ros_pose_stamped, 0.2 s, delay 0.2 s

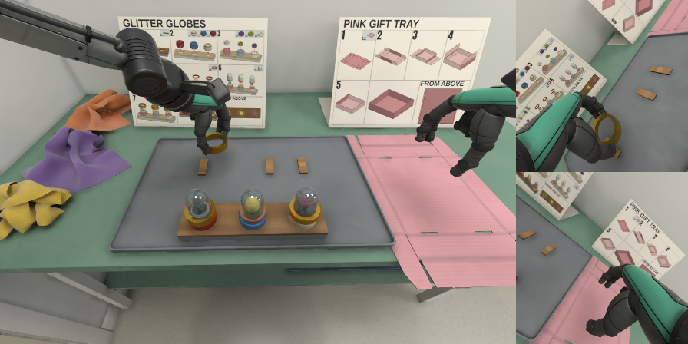R 453 -311 172, 0 0 -100, 100 5 0, 69, tips 15 5 124, 24 89 125, 6 89 126, -10 40 66, -22 40 59. L 561 97 109, -1 1 -100, -92 40 1, 50, tips 15 -12 124, 24 -78 125, 6 -78 125, -10 -43 56, -22 -42 51. Base. Head 0 35. Camera 180 0 416, 68 0 -74, 0 -100 0
right_pose: {position: {x: 0.4527, y: -0.3106, z: 0.1722}, orientation: {x: 0.688, y: 0.725, z: 0.000, w: 0.001}}
right_gripper: {position: 0.0690}
right_thumb: {thumb_x: 0.0146, thumb_y: 0.0047, thumb_z: 0.1245}
right_index: {index_x: 0.0242, index_y: 0.0887, index_z: 0.1254}
right_middle: {middle_x: 0.0064, middle_y: 0.0887, middle_z: 0.1256}
right_ring: {ring_x: -0.0097, ring_y: 0.0404, ring_z: 0.0659}
right_little: {little_x: -0.0216, little_y: 0.0396, little_z: 0.0590}
left_pose: {position: {x: 0.5608, y: 0.0966, z: 0.1089}, orientation: {x: -0.550, y: 0.835, z: 0.007, w: 0.000}}
left_gripper: {position: 0.0505}
left_thumb: {thumb_x: 0.0149, thumb_y: -0.0122, thumb_z: 0.1245}
left_index: {index_x: 0.0235, index_y: -0.0777, index_z: 0.1253}
left_middle: {middle_x: 0.0065, middle_y: -0.0776, middle_z: 0.1252}
left_ring: {ring_x: -0.0100, ring_y: -0.0426, ring_z: 0.0557}
left_little: {little_x: -0.0220, little_y: -0.0417, little_z: 0.0506}
base: {forward: 0.0000, left: 0.0000, turn_left: 0.000}
head: {pan: -0.002, tilt: 0.612}

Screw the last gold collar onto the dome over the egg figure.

right_pose: {position: {x: 0.4529, y: -0.3105, z: 0.1724}, orientation: {x: 0.688, y: 0.726, z: 0.000, w: 0.001}}
right_gripper: {position: 0.0692}
right_thumb: {thumb_x: 0.0149, thumb_y: 0.0043, thumb_z: 0.1243}
right_middle: {middle_x: 0.0064, middle_y: 0.0885, middle_z: 0.1256}
right_ring: {ring_x: -0.0097, ring_y: 0.0398, ring_z: 0.0663}
right_little: {little_x: -0.0214, little_y: 0.0396, little_z: 0.0591}
left_pose: {position: {x: 0.5142, y: 0.0695, z: 0.1256}, orientation: {x: -0.781, y: 0.625, z: 0.006, w: -0.001}}
left_gripper: {position: 0.0356}
left_thumb: {thumb_x: 0.0167, thumb_y: -0.0313, thumb_z: 0.1223}
left_index: {index_x: 0.0224, index_y: -0.0679, index_z: 0.1237}
left_middle: {middle_x: 0.0064, middle_y: -0.0689, middle_z: 0.1232}
left_ring: {ring_x: -0.0105, ring_y: -0.0421, ring_z: 0.0562}
left_little: {little_x: -0.0215, little_y: -0.0417, little_z: 0.0509}
head: {pan: -0.004, tilt: 0.614}
